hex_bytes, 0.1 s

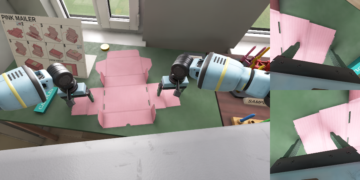R 178 590 354, -3 100 0, -100 -3 -9, 101. L -272 590 309, 3 100 1, -99 3 -10, 100. Base. Head -6 58. Camera 605, 0 85 53, 100 0 0

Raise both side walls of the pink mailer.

7FF80D7CC80080080016E7FF7F97CC800800800186800800800800800
